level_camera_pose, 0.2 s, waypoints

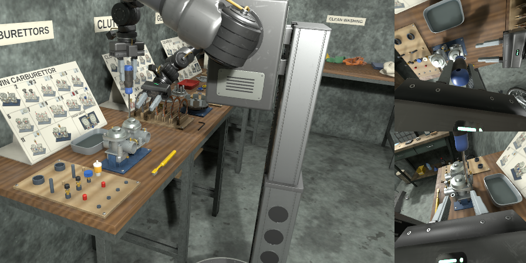R -172 420 1186, -33 42 -84, -93 0 37, 48. L -226 295 1131, 1 100 -2, 78 0 63, 33. Base. Camera 1428, 3 40 92, 100 -6 0
R457605546467542416407500537048 L443574533501600498578500563033 B500500500

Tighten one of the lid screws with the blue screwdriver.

R457605547467542416407500537048 L444575534500600500599500516000
